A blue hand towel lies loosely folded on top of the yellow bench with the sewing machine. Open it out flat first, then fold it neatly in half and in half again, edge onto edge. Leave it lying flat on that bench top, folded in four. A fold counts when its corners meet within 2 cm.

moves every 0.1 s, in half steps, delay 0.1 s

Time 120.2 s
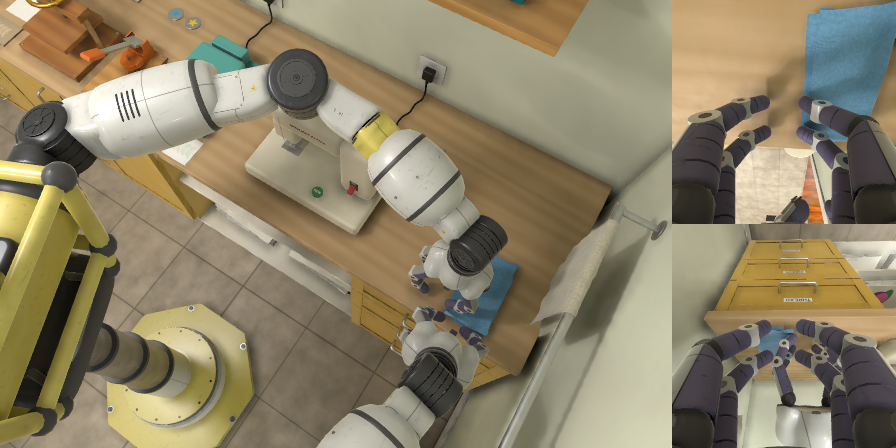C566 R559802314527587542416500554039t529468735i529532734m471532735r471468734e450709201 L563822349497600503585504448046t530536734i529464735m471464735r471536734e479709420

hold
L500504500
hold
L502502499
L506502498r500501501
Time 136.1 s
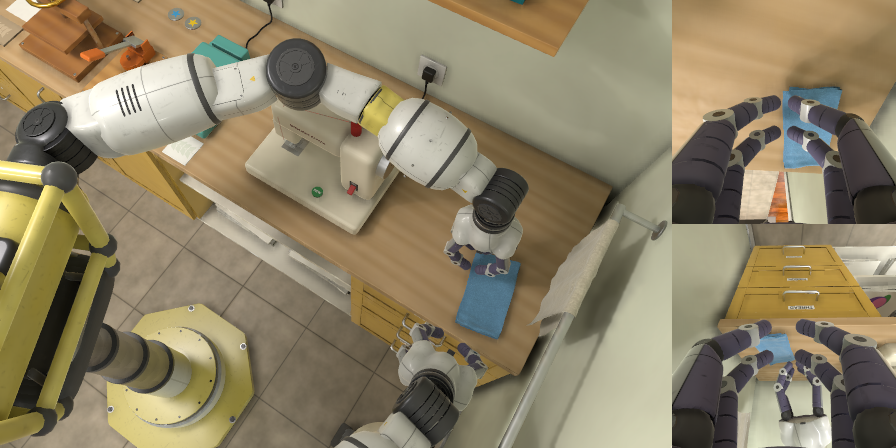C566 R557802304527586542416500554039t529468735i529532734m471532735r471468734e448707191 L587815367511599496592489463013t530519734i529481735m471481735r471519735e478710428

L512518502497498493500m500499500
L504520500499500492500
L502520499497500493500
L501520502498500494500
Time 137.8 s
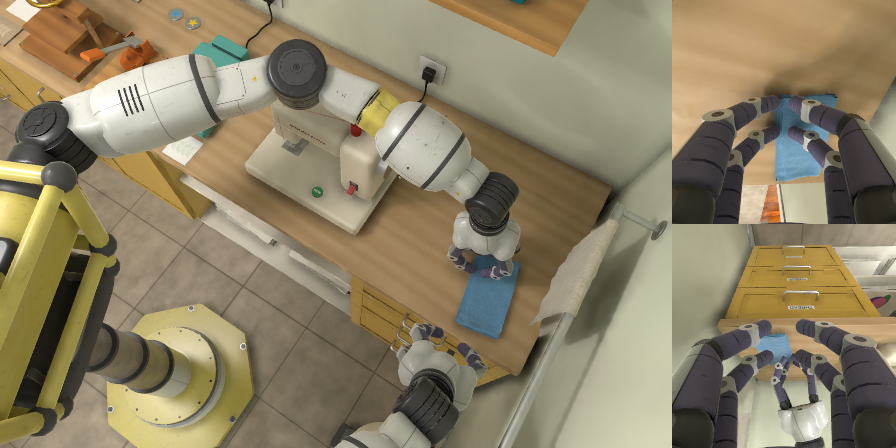C566 R557802304527586542416500554039t529468735i529532734m471532735r471468734e448707191 L590822366516598494591483464013t530520734i529480734m471481735r471520735e477713430

L508500499
L506500500
L504502498
hold
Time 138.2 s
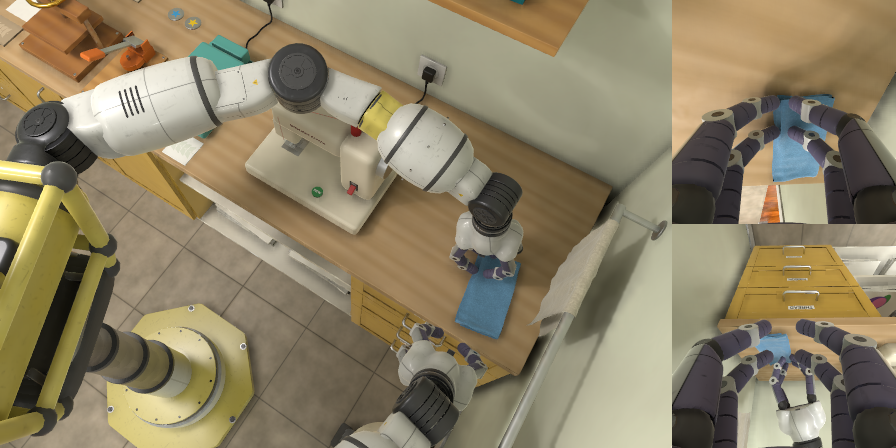C566 R557802304527586542416500554039t529468735i529532734m471532735r471468734e448707191 L592822366516598494592483464013t530520734i529480734m471481735r471520735e478714428

hold
hold
L500494500
L500488500
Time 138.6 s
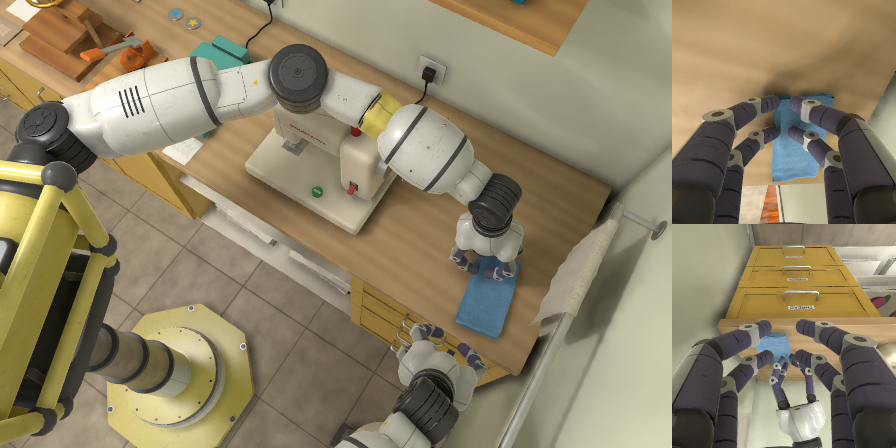C566 R557802304527586542416500554039t529468735i529532734m471532735r471468734e448707191 L592821366517598494591482464013t530520734i529480734m471481735r471520735e478714428

L500484500
L497484499
L493482494
L487482488502500504500
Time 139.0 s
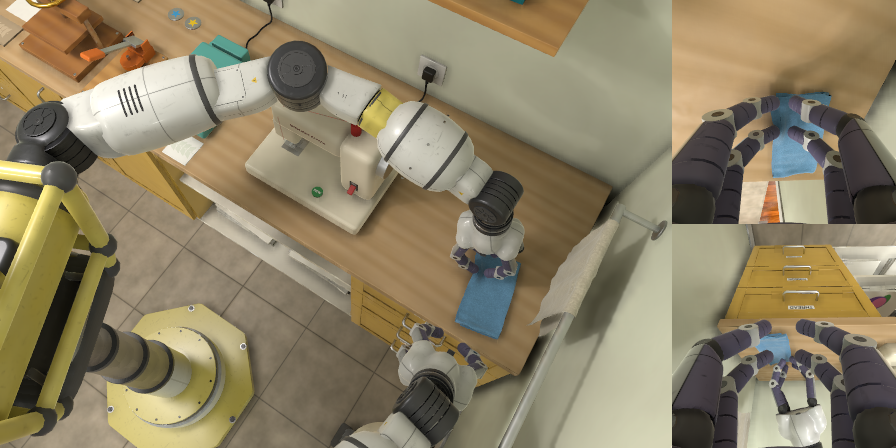C566 R557802304527586542416500554039t529468735i529532734m471532735r471468734e448707191 L591817365517598494591482464013t530520734i529480734m471481735r471520735e477712429

L475480480501500508500
L468480474502502510500e500480485
L472484479503502507500
L481488484502500506500
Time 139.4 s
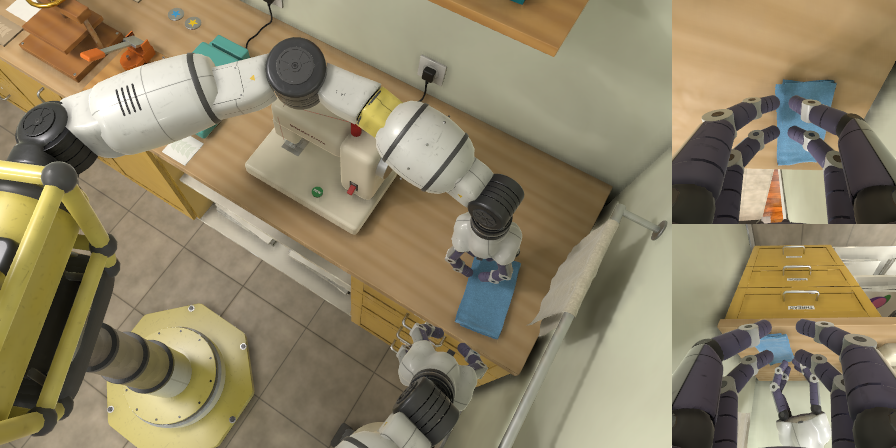C566 R557802304527586542416500554039t529468735i529532734m471532735r471468734e448707191 L585814361512599496592487463013t530520734i529480734m471481735r471520735e477708427

L490494491
L497500497500500504500
hold
hold
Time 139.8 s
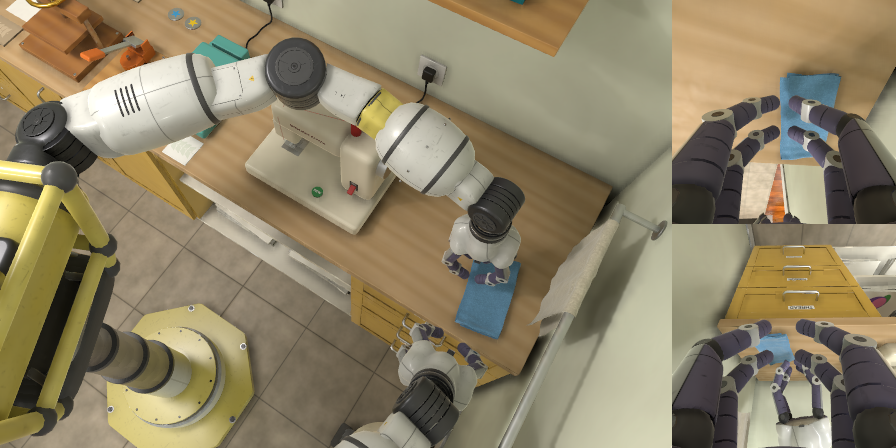C566 R557802304527586542416500554039t529468735i529532734m471532735r471468734e448707191 L584813360510599496592489463013t530520734i529480734m471481735r471520735e478708426

L508502510t500506500i500494500m500494500r500506500
L518502523499500498500t500516500i500484500m500484500r500516500
L534502540498500496500
L548502554
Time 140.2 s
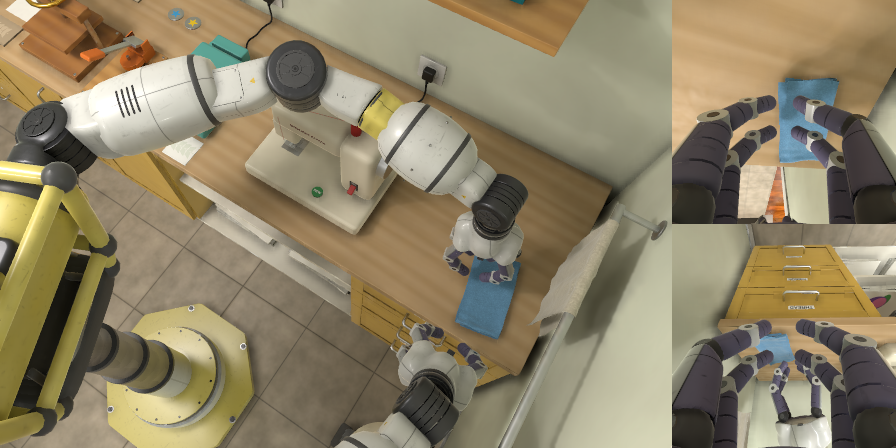C566 R557802304527586542416500554039t529468735i529532734m471532735r471468734e448707191 L587814364511599495592488463039t530533734i529468734m471468735r471532735e478709426

L558506563498500496500
L561514564500500494500
L561520559
L558520552
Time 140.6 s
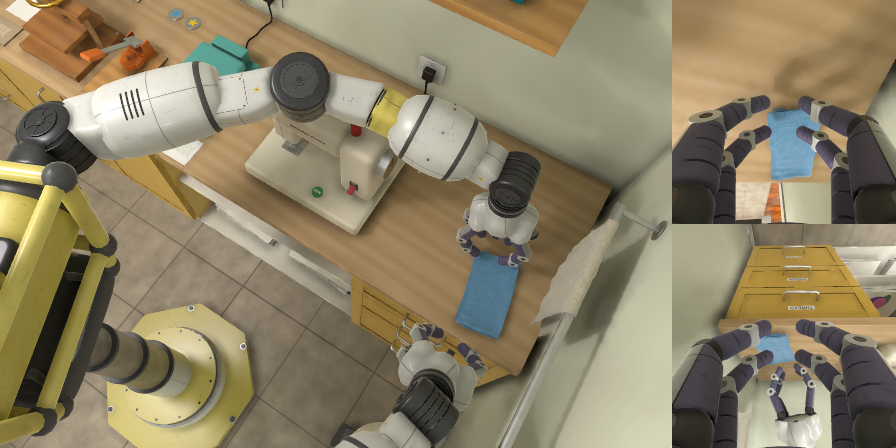C566 R557802304527586542416500554039t529468735i529532734m471532735r471468734e448707191 L600816378512599494592487463045t530535734i529465734m471465735r471535735e479717421

L545518536502498495500
L531514522502498495500
L516506508
L507502501
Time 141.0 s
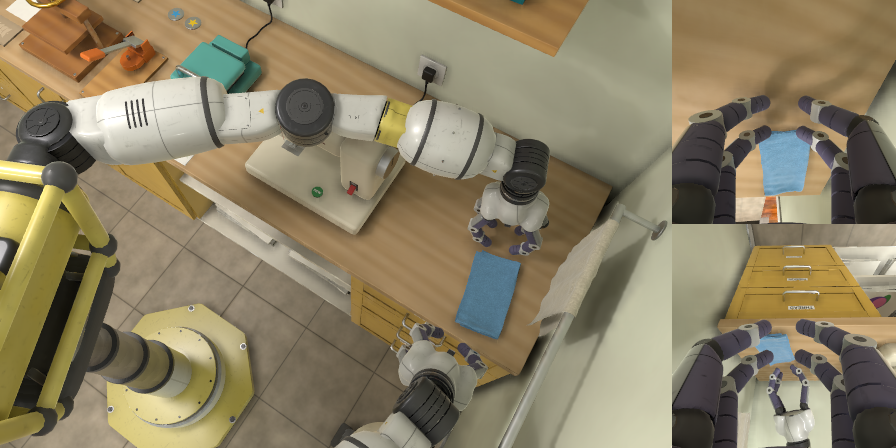C566 R557802304527586542416500554039t529468735i529532734m471532735r471468734e448707191 L606819383513599493592485463045t530535734i529465734m471465735r471535735e481723413

L504500498503500497500
hold
L498498501
L490498506
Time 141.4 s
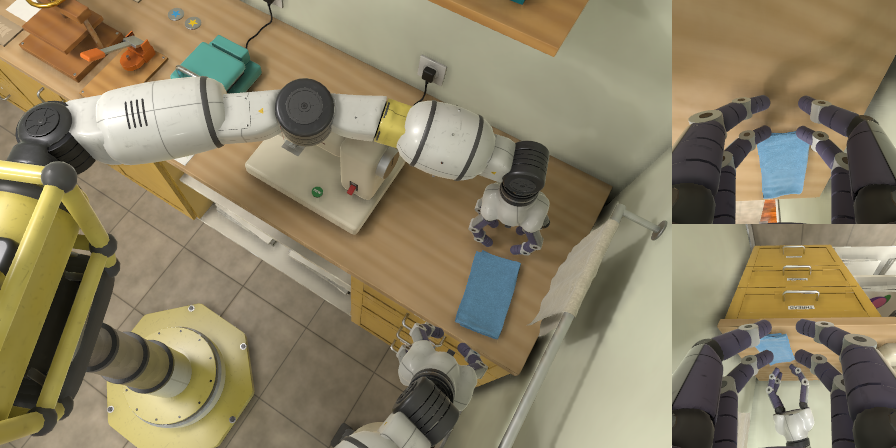C566 R557802304527586542416500554039t529468735i529532734m471532735r471468734e448707191 L607819383514599494592485463045t530535734i529465734m471465735r471535735e480722414

L480500510501500502500
L475500512502500504500
L476500510502500504500
L485500506
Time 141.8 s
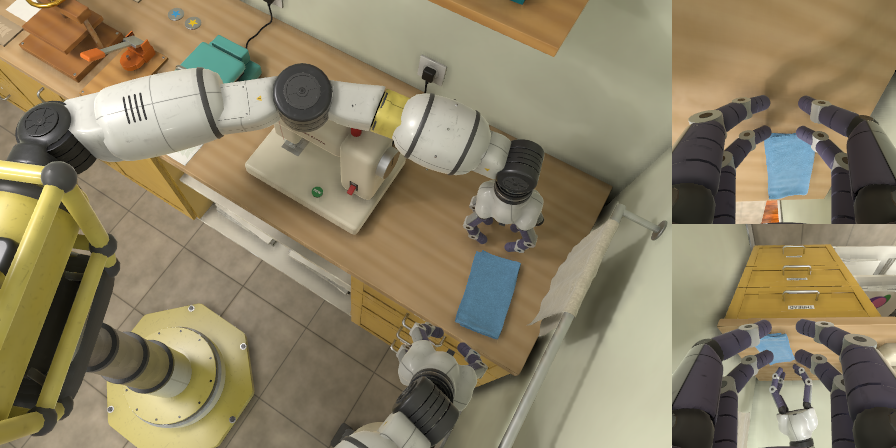C566 R557802304527586542416500554039t529468735i529532734m471532735r471468734e448707191 L602819385513599496592486463045t530535734i529465734m471465735r471535735e479719423

hold
hold
hold
hold
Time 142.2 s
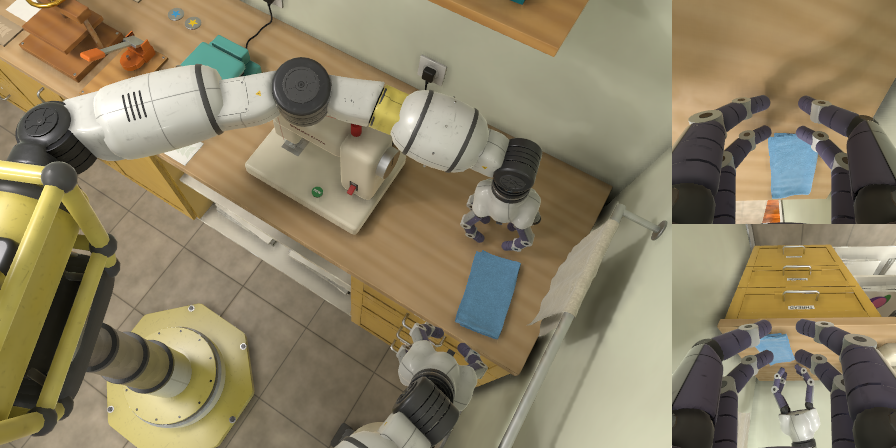C566 R557802304527586542416500554039t529468735i529532734m471532735r471468734e448707191 L601819386513599496592487463045t530535734i529464734m471465735r471535735e479718423

L496488500501500502500
L491476499
L481454497502500504500
L469440493500502506500
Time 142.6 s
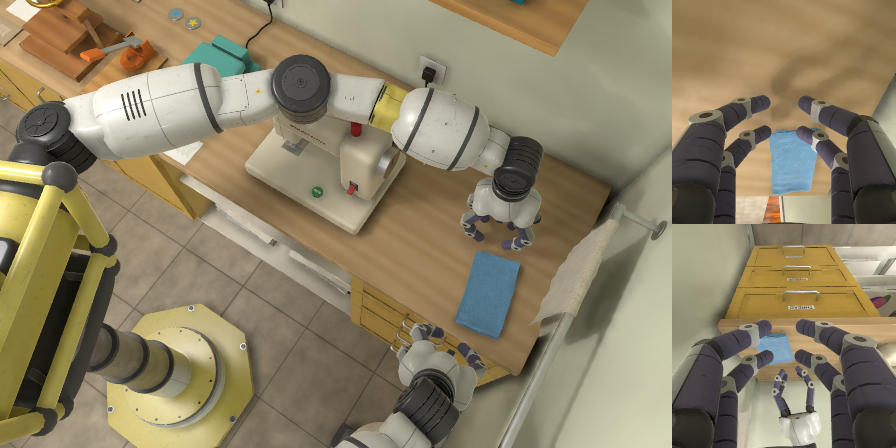C566 R557802304527586542416500554039t529468735i529532734m471532735r471468734e448707191 L599814386511599497592488463045t530535734i529464734m471465735r471535735e479715425

L453428485501502508500
L436432476502502510500e485440532
L424442466502504510500
L418450462502504510500
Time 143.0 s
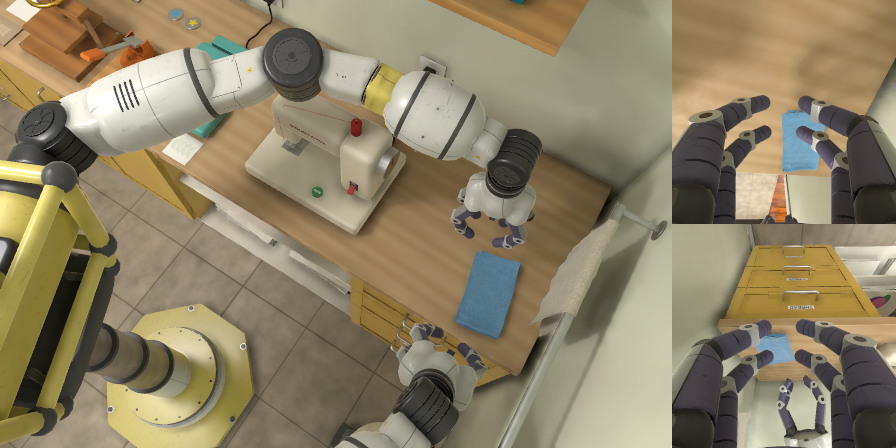C566 R557802304527586542416500554039t529468735i529532734m471532735r471468734e448707191 L587800381508600498592492461045t530535734i529464734m471465735r471536735e475703434

L415458461502504510500
L419460462500504511500
L423462465500504511500
L433466469500504511500
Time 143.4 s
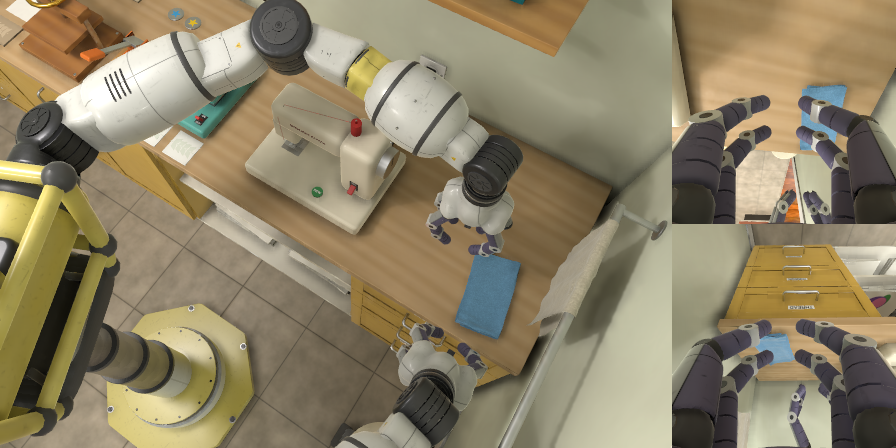C566 R557802304527586542416500554039t529468735i529532734m471532735r471468734e448707191 L570792373504600500591496459045t530535734i529464734m471465735r471536735e471694441

L454476478
L471486488499502509500
L487494495
hold
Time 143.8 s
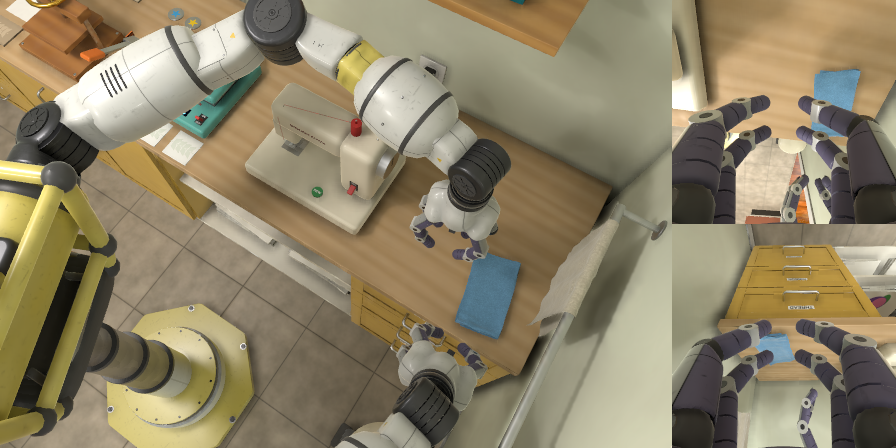C566 R557802304527586542416500554039t529468735i529532734m471532735r471468734e448707191 L562788370501600500591499457045t530535734i529464734m471465735r471536735e470692443

L499502498
hold
hold
hold
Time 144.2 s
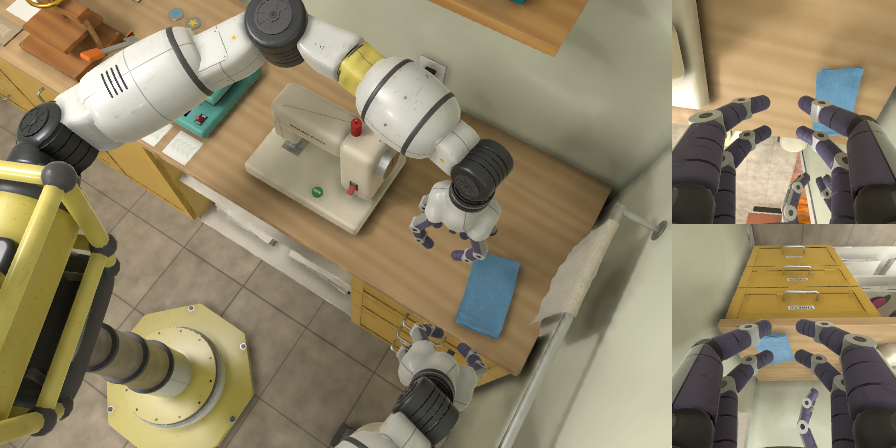C566 R557802304527586542416500554039t529468735i529532734m471532735r471468734e448707191 L562788370499600500591500457045t530535734i529464734m471465735r471536735e470692442

hold
hold
hold
hold
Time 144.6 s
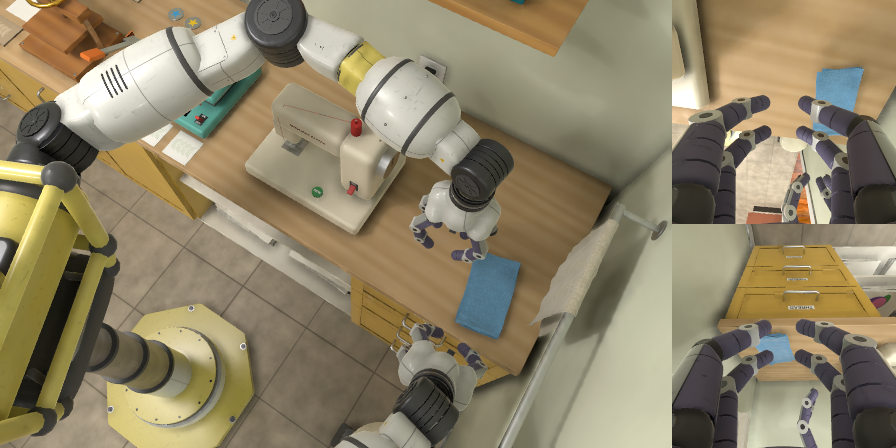C566 R557802304527586542416500554039t529468735i529532734m471532735r471468734e448707191 L562788370499600500591500457045t530535734i529464734m471465735r471536735e470692442

hold
hold
hold
hold
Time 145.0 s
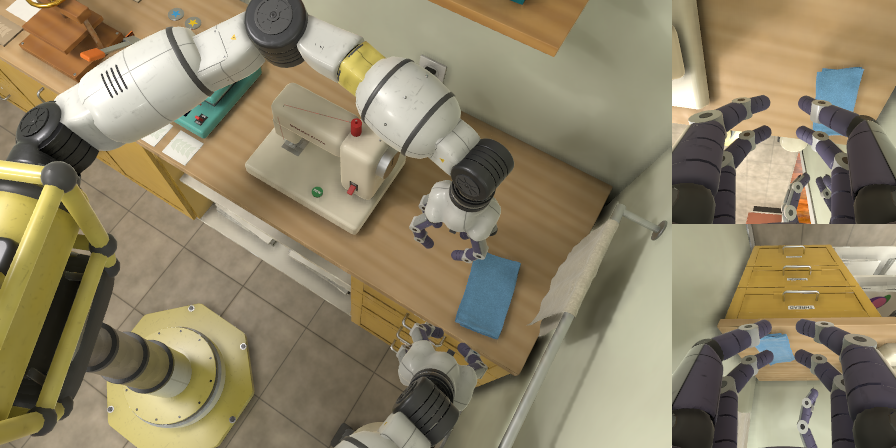C566 R557802304527586542416500554039t529468735i529532734m471532735r471468734e448707191 L562788370499600500591500457045t530535734i529464734m471465735r471536735e470692442

done
